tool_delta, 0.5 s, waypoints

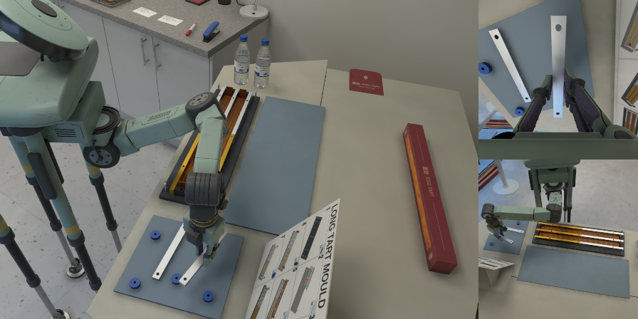R -42 848 531, 0 100 0, 85 0 -53, 20. Base. Camera 933, 4 69 72, 100 -5 0

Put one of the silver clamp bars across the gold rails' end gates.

R585410488500500571480
